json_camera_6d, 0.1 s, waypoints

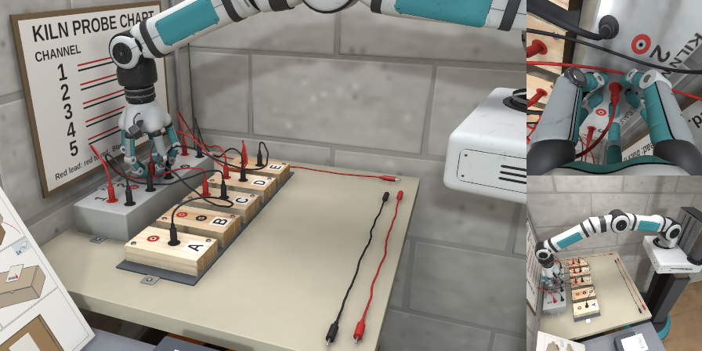R -238 -19 1081, 5 89 44, -63 -31 71, 36, tips 0 -27 147, 25 -8 147, 16 21 147, -15 20 147, -25 -8 147. Base. Camera 468, 0 -93 -38
{"arm": {"position": [-0.238, -0.019, 1.081], "rotation": [-0.775, 0.318, -0.546, -0.629, -0.314, 0.711], "gripper": 0.036, "thumb": [0.000, -0.027, 0.147], "index": [0.025, -0.008, 0.147], "middle": [0.016, 0.021, 0.147], "ring": [-0.015, 0.020, 0.147], "little": [-0.025, -0.008, 0.147]}, "base": [0.000, 0.000, 0.000]}

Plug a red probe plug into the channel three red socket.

{"arm": {"position": [-0.238, -0.043, 1.072], "rotation": [-0.774, 0.325, -0.543, -0.630, -0.316, 0.709], "gripper": 0.035, "thumb": [0.000, -0.026, 0.147], "index": [0.025, -0.008, 0.147], "middle": [0.015, 0.020, 0.147], "ring": [-0.015, 0.020, 0.147], "little": [-0.025, -0.008, 0.147]}, "base": [0.000, 0.000, 0.000]}
